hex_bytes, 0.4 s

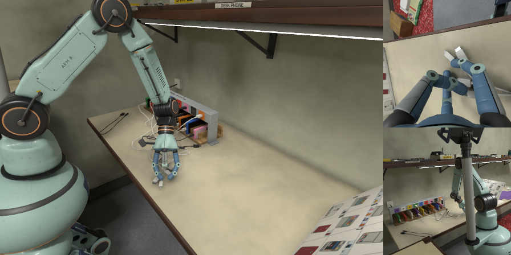R -90 510 601, 1 79 -61, -2 61 79, 26, tips 0 29 103, 15 8 147, -15 8 146. Base. Camera 536, 0 46 89, 100 -1 0

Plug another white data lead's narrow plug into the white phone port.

898822829800800800CF480080080080F80E803800800800800800800
